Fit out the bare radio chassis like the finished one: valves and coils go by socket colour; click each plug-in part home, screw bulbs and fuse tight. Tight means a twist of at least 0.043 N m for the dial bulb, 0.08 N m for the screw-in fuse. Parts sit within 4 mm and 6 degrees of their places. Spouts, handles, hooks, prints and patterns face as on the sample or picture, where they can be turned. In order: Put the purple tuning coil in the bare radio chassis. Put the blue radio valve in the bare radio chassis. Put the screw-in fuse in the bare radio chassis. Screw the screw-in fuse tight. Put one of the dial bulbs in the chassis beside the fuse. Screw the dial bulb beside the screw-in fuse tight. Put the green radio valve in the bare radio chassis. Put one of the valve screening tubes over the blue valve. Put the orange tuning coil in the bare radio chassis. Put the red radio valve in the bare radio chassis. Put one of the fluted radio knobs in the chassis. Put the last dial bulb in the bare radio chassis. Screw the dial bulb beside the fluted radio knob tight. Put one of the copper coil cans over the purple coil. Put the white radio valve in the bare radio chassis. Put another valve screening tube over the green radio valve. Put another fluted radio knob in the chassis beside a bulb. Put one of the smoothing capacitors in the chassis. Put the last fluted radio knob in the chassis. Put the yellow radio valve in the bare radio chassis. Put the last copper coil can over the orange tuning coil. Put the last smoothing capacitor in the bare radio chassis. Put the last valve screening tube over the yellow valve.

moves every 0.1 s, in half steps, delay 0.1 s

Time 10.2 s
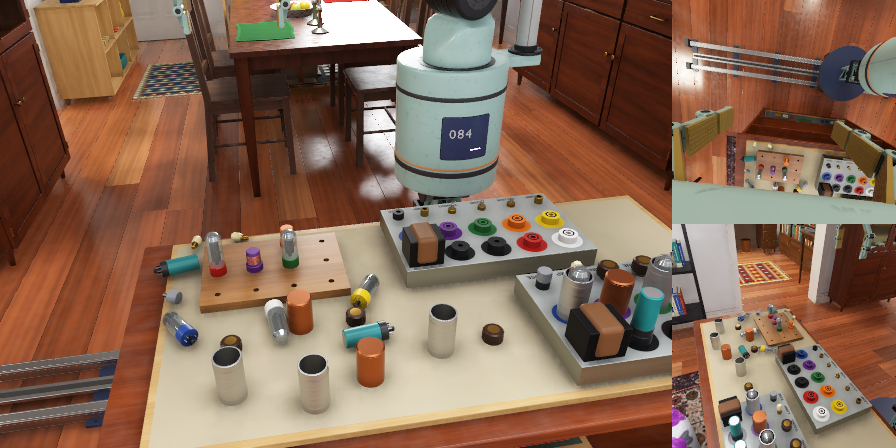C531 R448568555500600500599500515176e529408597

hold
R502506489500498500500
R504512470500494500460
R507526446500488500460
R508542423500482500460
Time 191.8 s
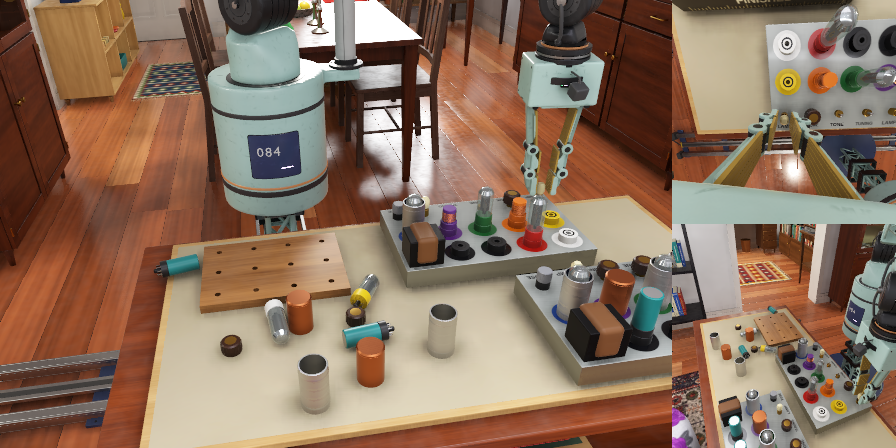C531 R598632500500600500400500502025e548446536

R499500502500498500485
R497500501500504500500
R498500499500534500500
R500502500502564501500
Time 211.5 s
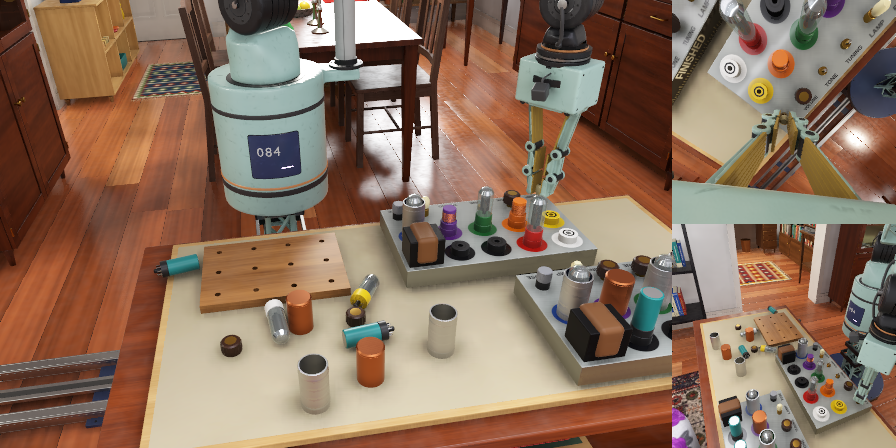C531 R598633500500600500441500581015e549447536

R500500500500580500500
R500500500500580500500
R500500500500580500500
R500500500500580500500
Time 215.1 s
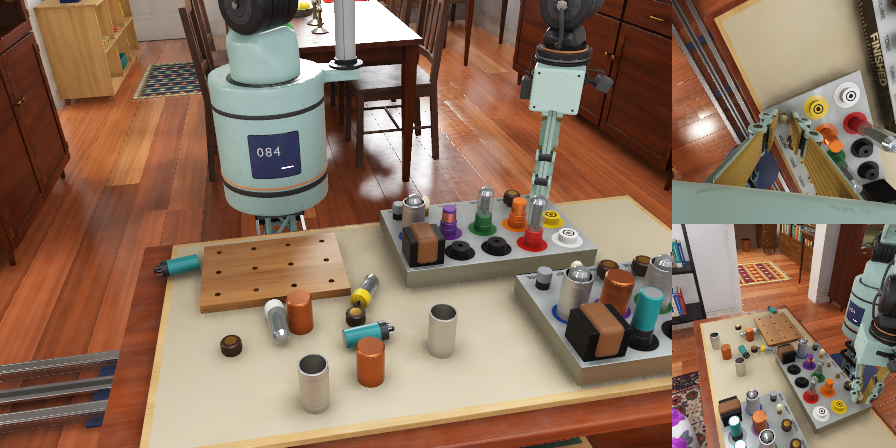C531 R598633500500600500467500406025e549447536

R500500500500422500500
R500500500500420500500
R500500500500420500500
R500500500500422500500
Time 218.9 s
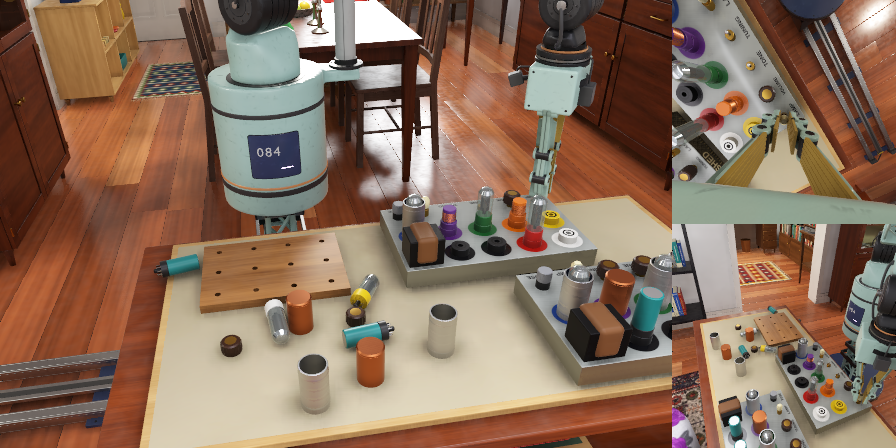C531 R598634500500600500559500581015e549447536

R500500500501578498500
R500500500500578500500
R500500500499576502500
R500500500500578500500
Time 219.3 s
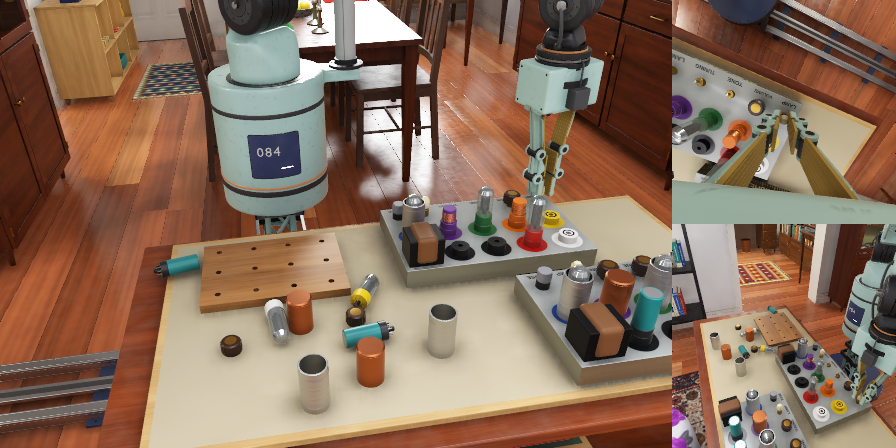C531 R598634500500600500594500534015e549447536

R500500500501578498500
R500500500500578500500
R500500500499578502500
R500500500500576500500
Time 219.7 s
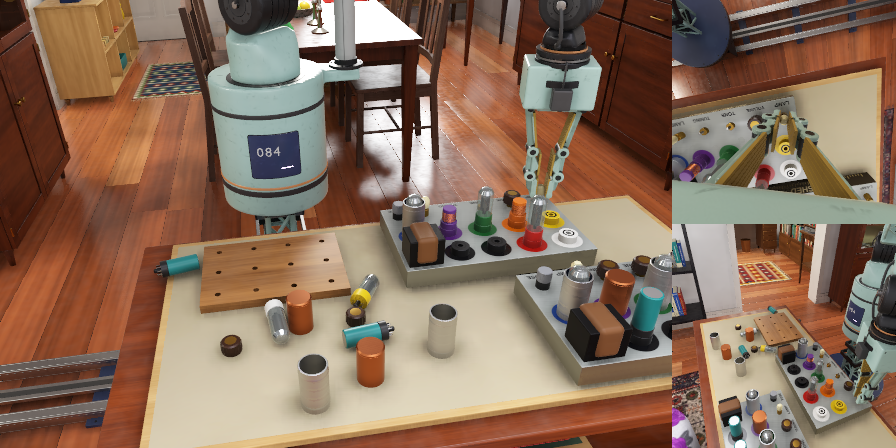C531 R598634500500600500597500475015e549447536

R500500500501578498500
R500500500500578500500
R500500500500578500504
R500500500500580500500
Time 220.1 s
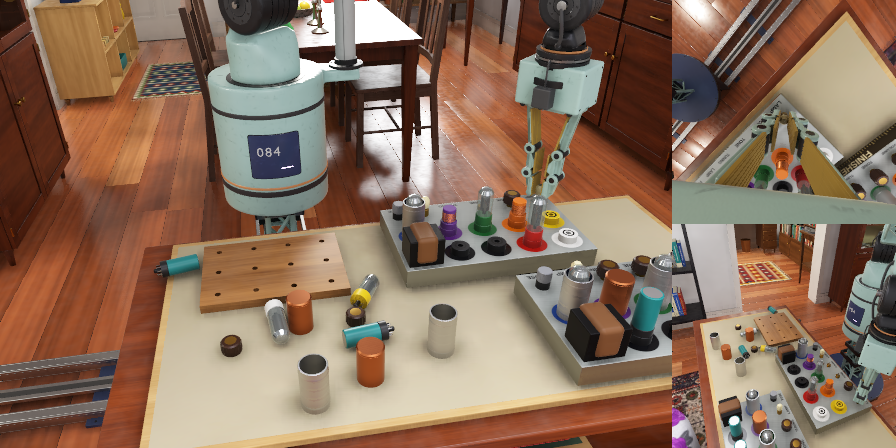C531 R597634500500600500566500425016e549447535

R500500500500580500500
R502500501500578500500
R500500500498578499500
R500500500500580500500
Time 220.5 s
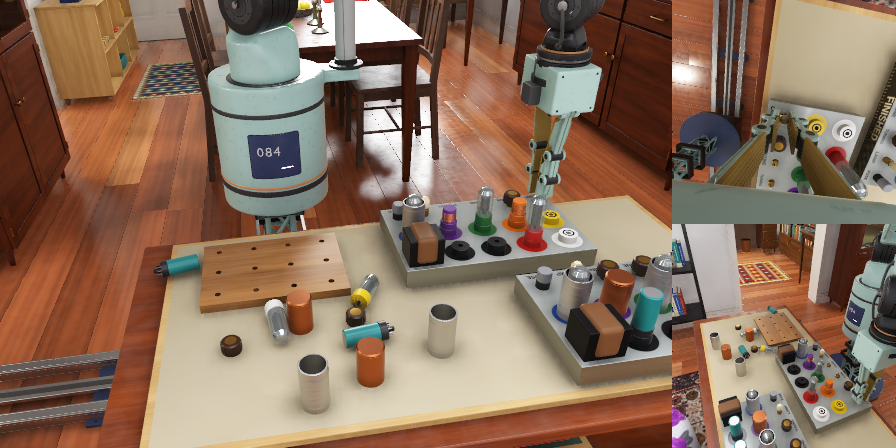C531 R598634500500600500513500401016e549448535

R500500500500572500510
R500500500500542500508
hold
hold
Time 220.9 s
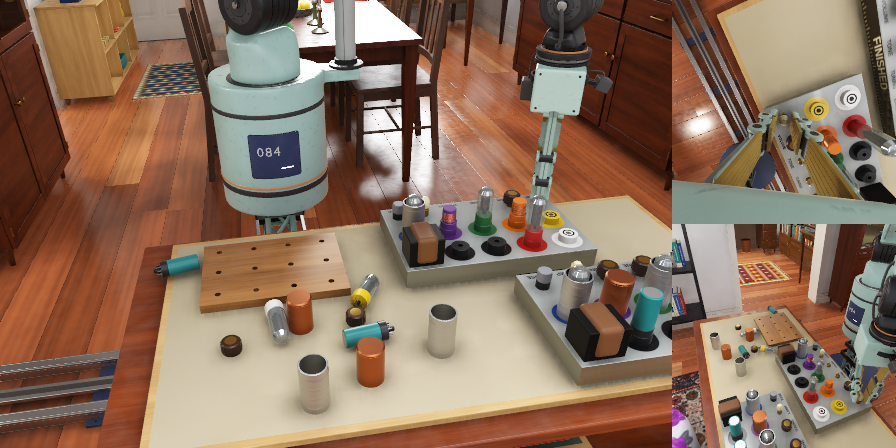C531 R598634500500600500465500406026e549447536

hold
hold
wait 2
R500476500
R497450498500498500532
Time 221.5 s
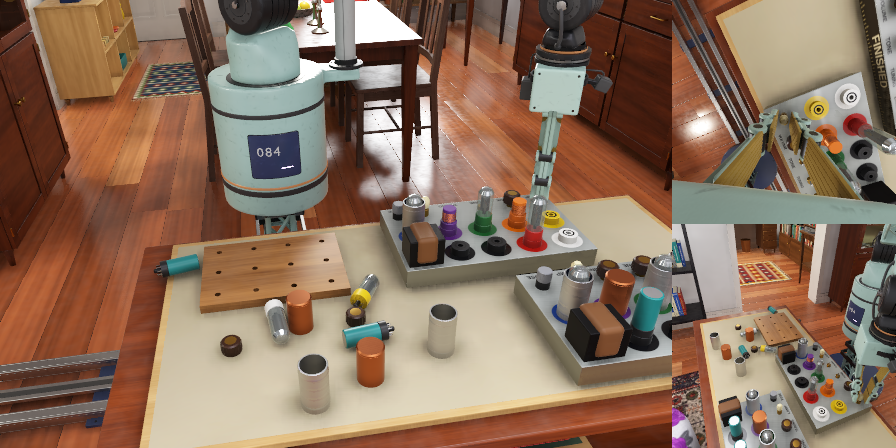C531 R598634500500600500465500406024e549447536

R486424492500494500500
R472418481502488501500
R446428466502484501500
R426446449502484501500
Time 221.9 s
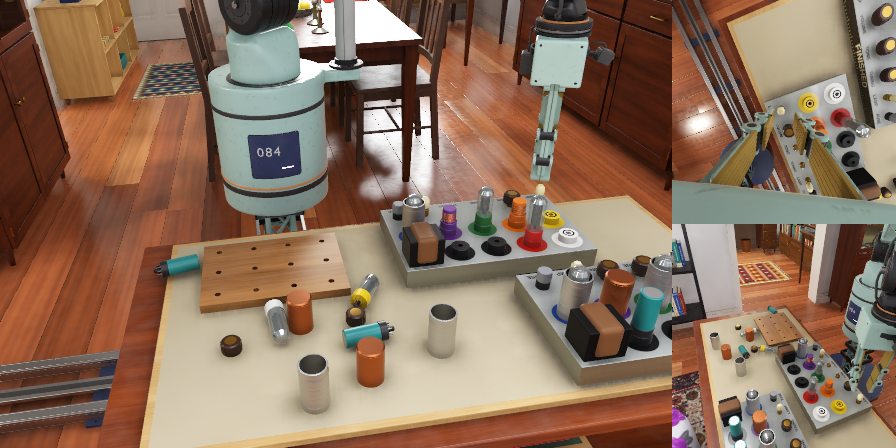C531 R595619499500600500469500405046e540438540

R412472441502484501500
R409488439499484502500
R407498437499484502500
R407502437500484504500
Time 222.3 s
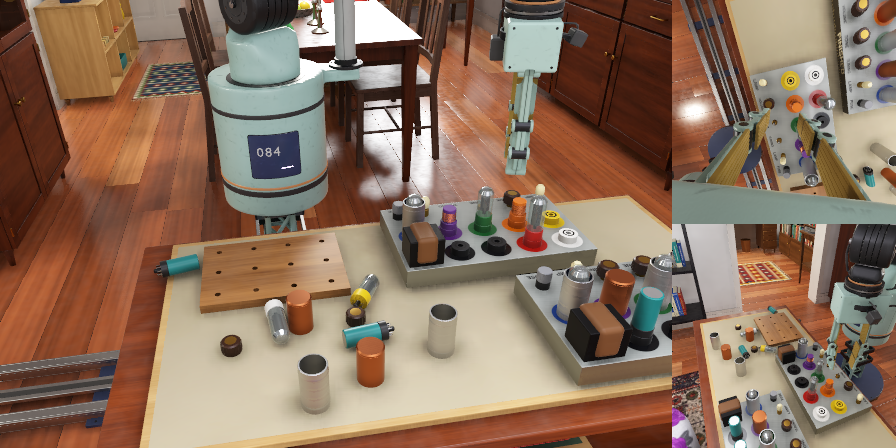C531 R577611486501600500481501402056e525432535

R407502437500486504500
R407502437498486503500
R406502439498484503500
R406502439498484503500
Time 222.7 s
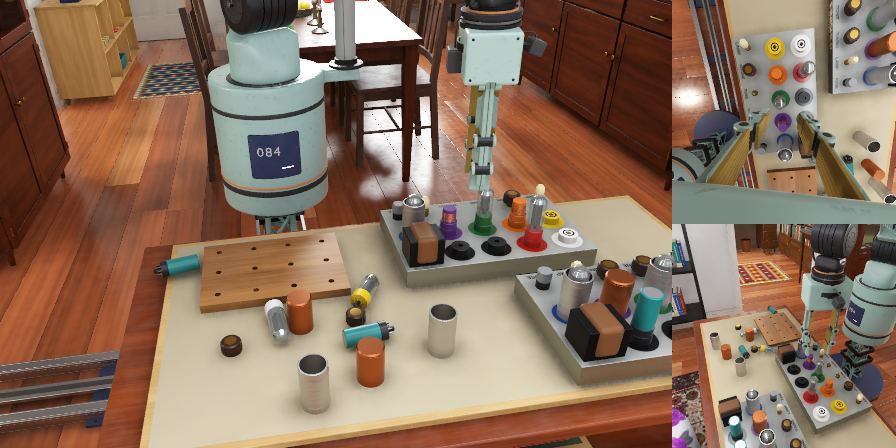C531 R557611473501600501493501400056e514431527

R409502439498484503500
R407502437498484503500
R407504437498484503500
R406502439498484503500
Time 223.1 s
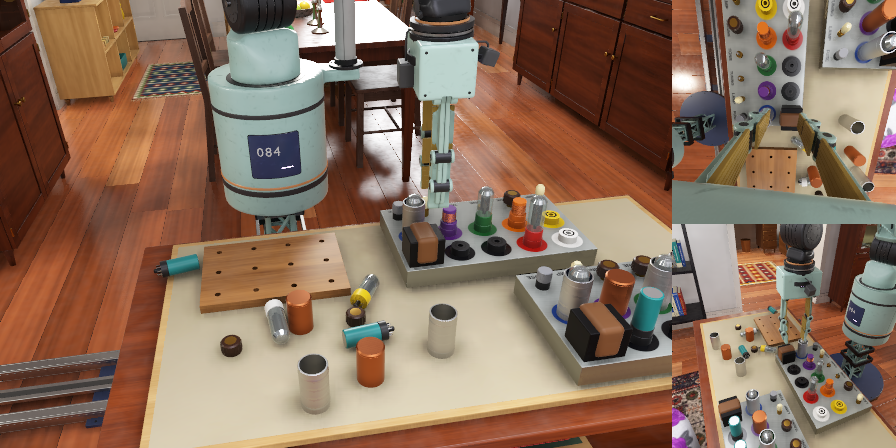C531 R537612459501600501506501400056e502431518

R407502437498484503500
R408504436498484503500
R407504437496486502500
R404504438495486504500
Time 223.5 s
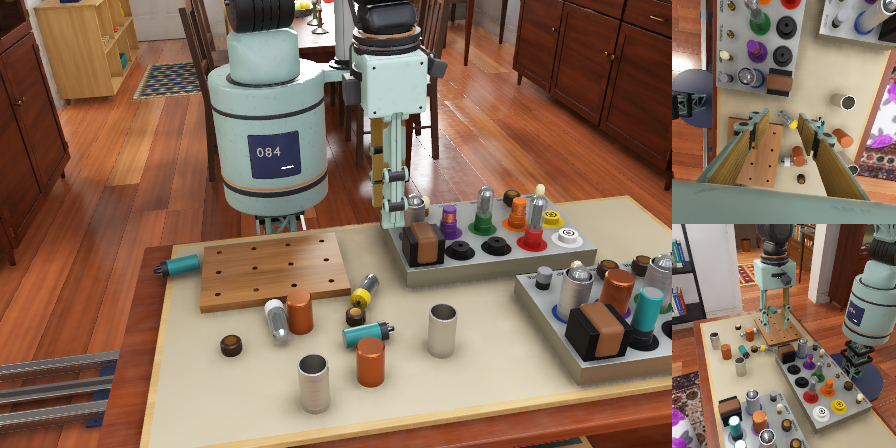C531 R516612446502600502518501402056e490433510

R405506436497484505500
R409514439498484503500
R414532442498484503500
R425550450498484503500
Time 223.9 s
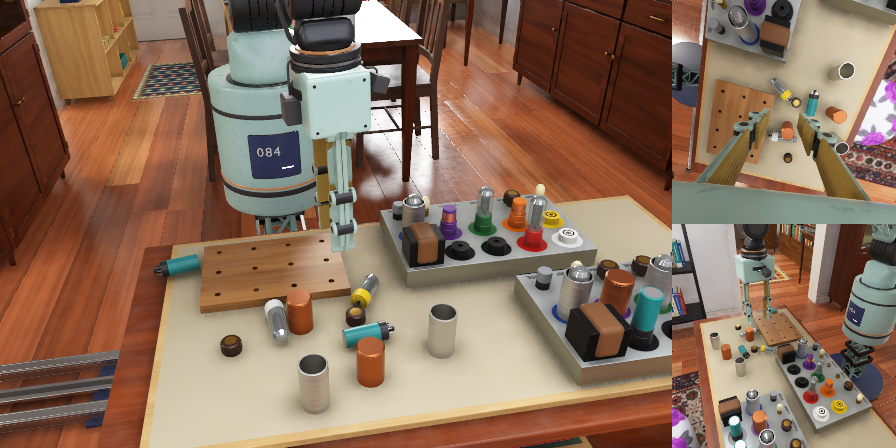C531 R496613432502600501530501404056e478436503

R448564462498486503500
R470568480496490502500
R489556491495494504500
R498538496
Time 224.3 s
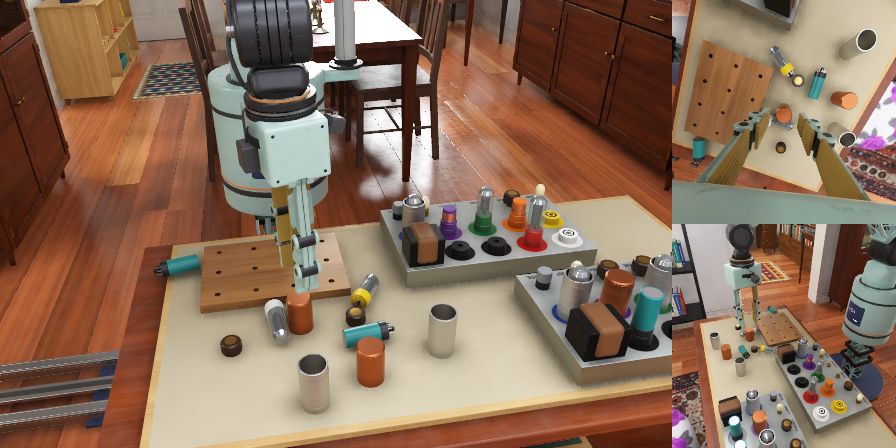C531 R484626424502600502539501408056e472445491

R502516501
R500504500
hold
hold
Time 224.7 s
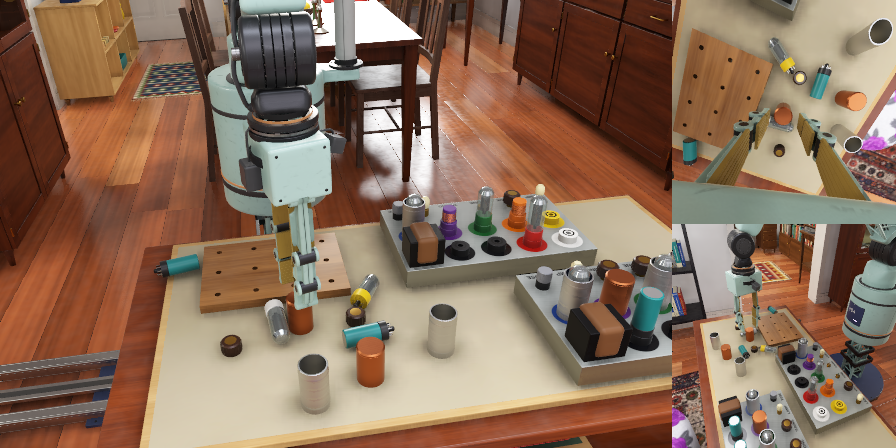C531 R484631424500600500540500408056e473448488

hold
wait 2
R501514503
R500526504499498497500
R498534503
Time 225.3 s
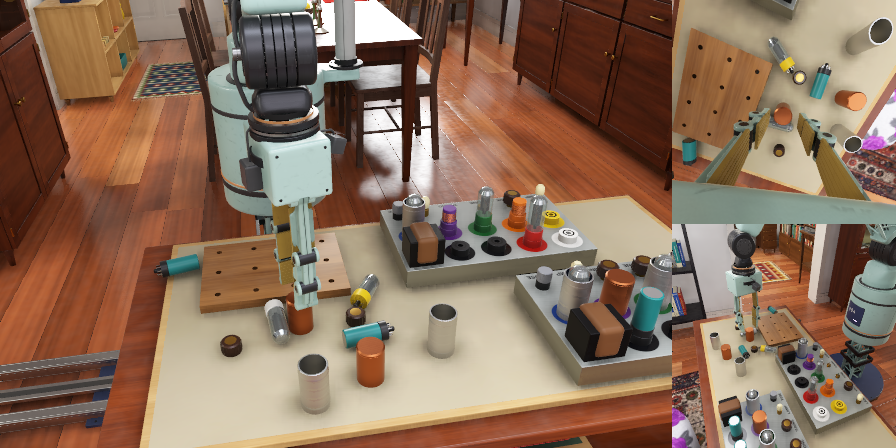C531 R484632424500600500540500408056e474449488

R499532502500500500500
R500526500
R501518498
R500508500
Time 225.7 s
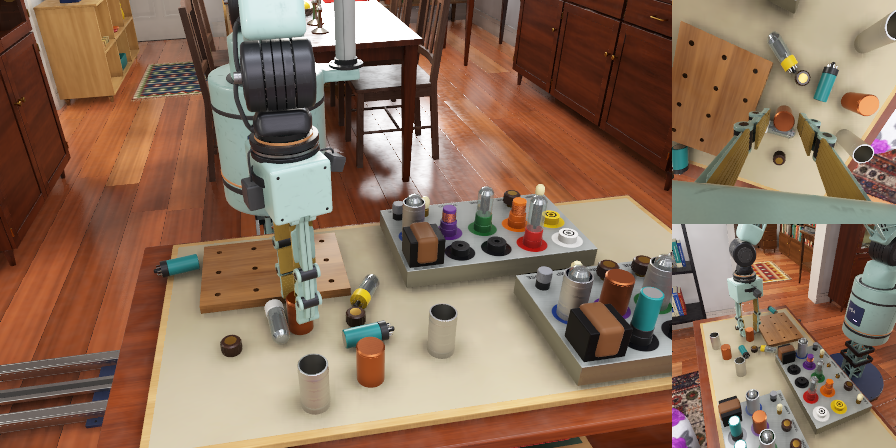C531 R484639424500600500541500409056e474453484

R500504500
hold
R500500500500500500473
hold
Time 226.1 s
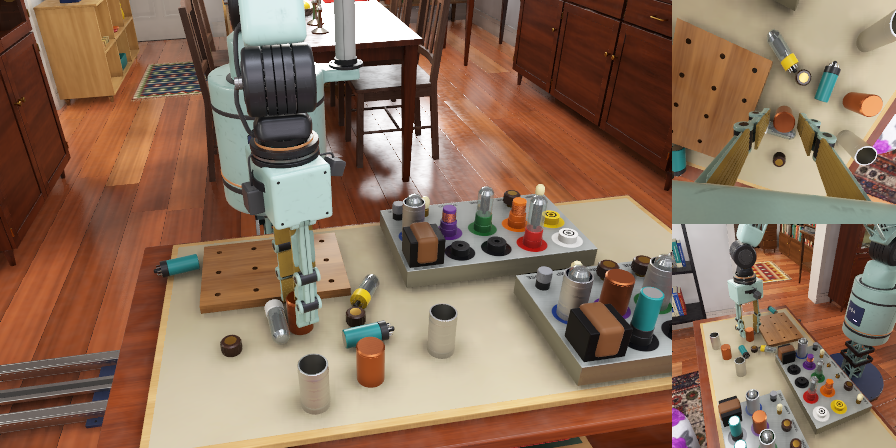C531 R483640424500600500541500409056e474453483

hold
hold
hold
hold
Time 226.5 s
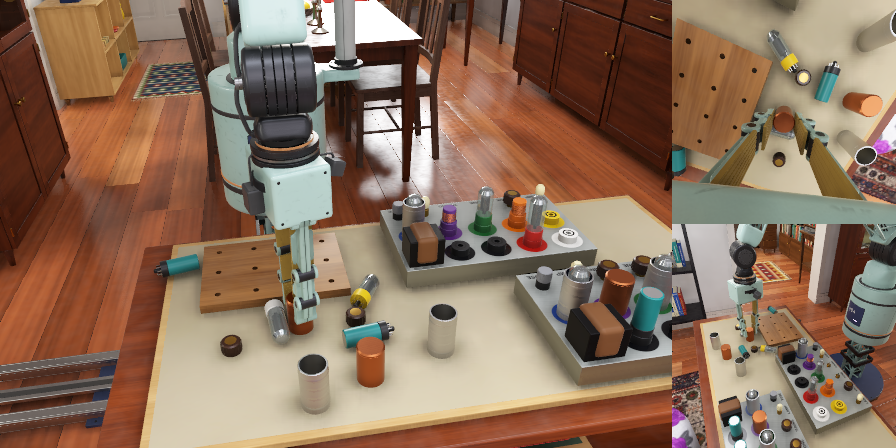C531 R484640424500600500541500409038e474453483

hold
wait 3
R505476503
R514454511500496500500
R538442530500494500500
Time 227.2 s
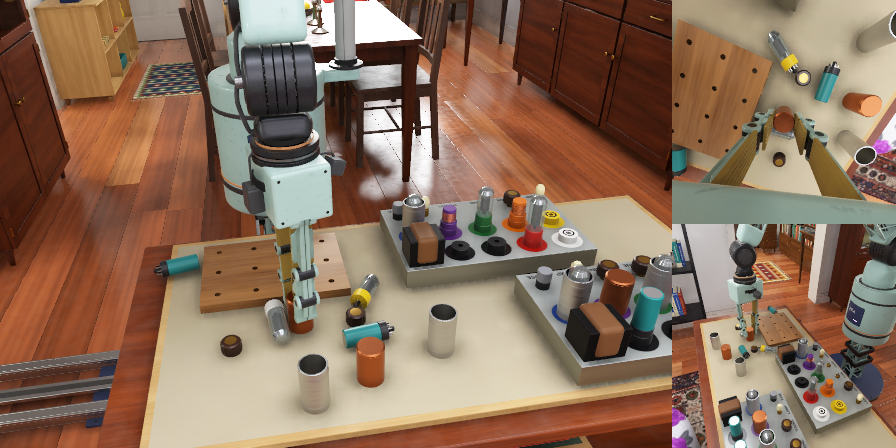C531 R484638424500600500541500409038e474452485

R561448546500492500500
R575450558502492501500
R580452562503492499500
R581456563504492498500
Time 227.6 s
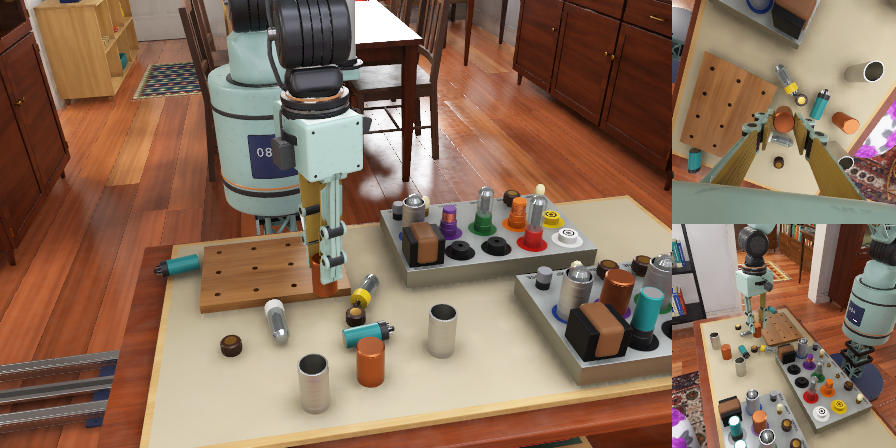C531 R496626434500600498546499411038e481442497

R581456563504492498500
R581456563504492498500
R581456563504492498500
R581456563504492498500
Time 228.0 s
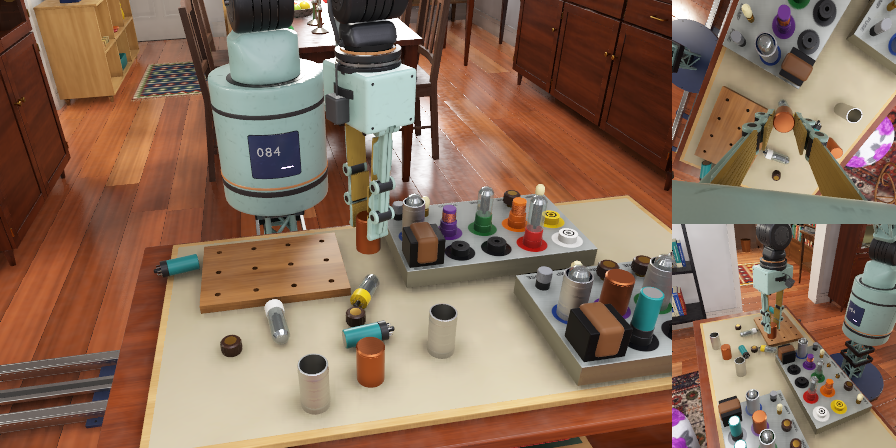C531 R513616448500600499551499414038e491433510

R581456563504492498500
R583456564504490498500
R583462564504492498500
R583480564504492498500
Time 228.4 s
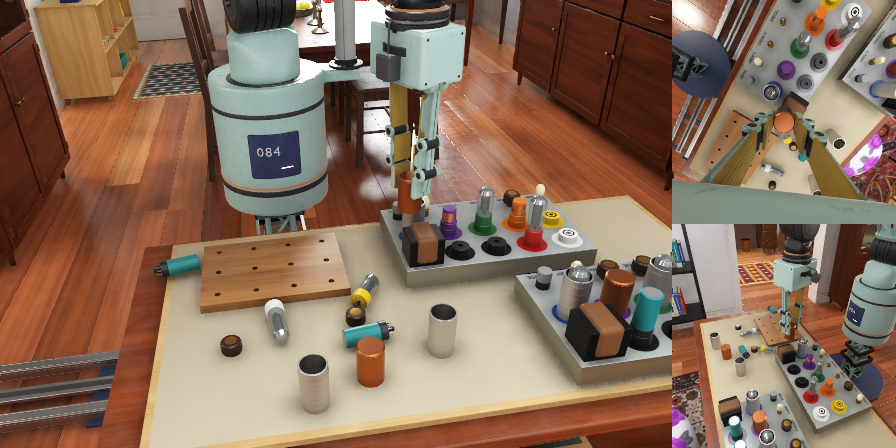C531 R531606462499600498557499418038e498426524

R580502562504492498500
R559534542504492498500
R533556522504494498500
R514556508
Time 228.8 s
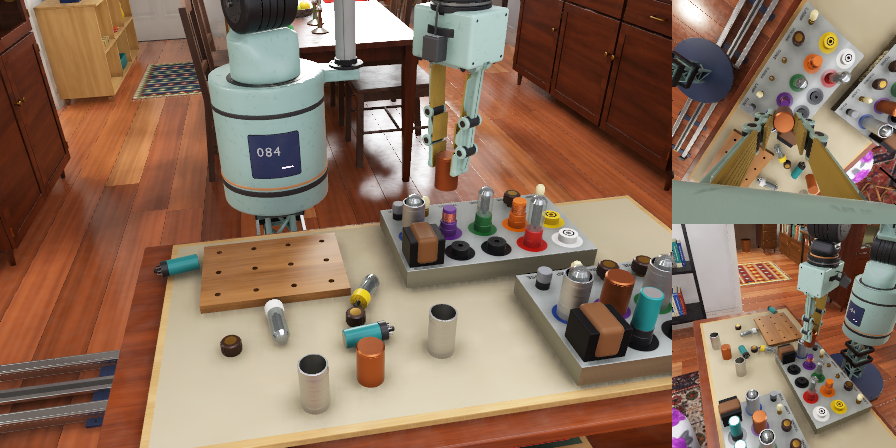C531 R547606474498600499562500421038e508426531

R503538502
R498518499
hold
hold
